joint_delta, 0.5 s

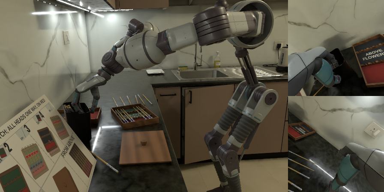R joints 74 65 -40 121 -124 82 -135, 676 -332 1066, 0 0 -100, 100 0 0, 119, tips 21 -14 152, 30 130 154, 6 130 154. L joints 116 46 -109 87 48 -53 75, 901 290 930, 10 3 -99, -97 -22 -10, 26, tips 21 -35 153, 33 -81 155, 9 -81 154. Torso joints 471. Base. Camera 814 1361 1284, -16 -95 -28, -98 18 -4

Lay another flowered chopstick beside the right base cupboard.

R499500500500500500500500i500500500m500500500 L535508507514535476473499t500500500i500500500m500500500 B500500500
